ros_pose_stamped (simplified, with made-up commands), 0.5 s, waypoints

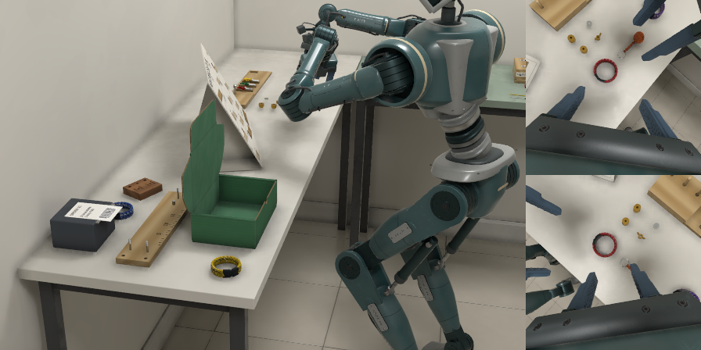R 591 -118 920, 5 36 -93, 99 -14 0, 58. L 507 -26 921, 39 -25 -88, -54 -84 0, 94. Base. Camera -1027 1972 1739, 60 -68 -41, -75 -66 0
right_pose: {position: {x: 0.5910, y: -0.1183, z: 0.9204}, orientation: {x: -0.743, y: -0.644, z: -0.139, w: 0.121}}
right_gripper: {position: 0.0577}
left_pose: {position: {x: 0.5068, y: -0.0256, z: 0.9209}, orientation: {x: 0.932, y: -0.271, z: 0.231, w: 0.067}}
left_gripper: {position: 0.0940}
base: {forward: 0.0000, left: 0.0000, turn_left: 0.000}

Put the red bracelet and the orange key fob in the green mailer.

right_pose: {position: {x: 0.5906, y: -0.1178, z: 0.9205}, orientation: {x: -0.743, y: -0.644, z: -0.139, w: 0.121}}
left_pose: {position: {x: 0.5066, y: -0.0253, z: 0.9211}, orientation: {x: 0.932, y: -0.271, z: 0.232, w: 0.068}}
base: {forward: 0.0231, left: -0.0374, turn_left: -0.030}
